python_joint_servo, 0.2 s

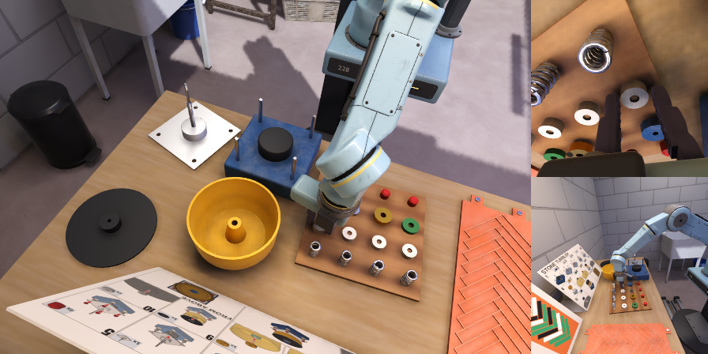R joints -9 57 -9 75 -5 57 -6, 686 48 28, 0 0 -100, -20 -98 0, 30. Torso joints 540. Base. Camera 1013 39 605, -54 -20 -82, -38 93 3
arm.servo_j([-0.164, 0.987, -0.162, 1.312, -0.084, 0.995, -0.105])
arm.gripper.move(0.030)
torso.move(0.540)
base.move(0.000, 0.000, 0.000)

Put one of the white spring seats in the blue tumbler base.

arm.servo_j([-0.161, 0.992, -0.160, 1.322, -0.079, 0.977, -0.103])
